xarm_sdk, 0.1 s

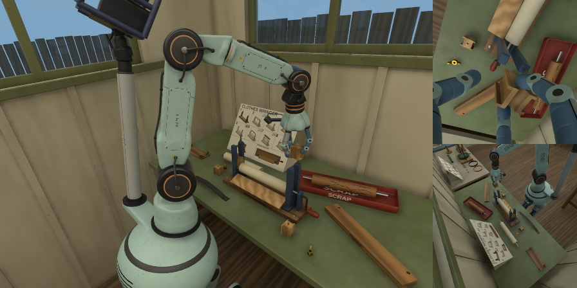R 352 -181 311, 10 -1 -99, 99 -4 10, 44, tips 0 -41 147, 22 11 150, -22 11 150. Base. Camera -347 -580 740, 57 68 -45, 74 -67 -8
arm.set_servo_cartesian([351.9, -181.0, 311.3, 174.2, 0.5, 87.8])
arm.set_gripper_position(264)
arm.move_thumb(0.0, -40.8, 146.6)
arm.move_index(22.3, 11.0, 150.0)
arm.move_middle(-22.0, 11.1, 149.7)
base.move(0.0, 0.0, 0.0)

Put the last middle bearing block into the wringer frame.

arm.set_servo_cartesian([355.6, -169.8, 283.3, 174.2, 0.0, 89.4])
arm.set_gripper_position(175)
arm.move_thumb(0.0, -40.7, 146.6)
arm.move_index(16.1, 9.9, 148.4)
arm.move_middle(-16.7, 9.7, 148.7)
base.move(-0.1, 0.0, 0.0)
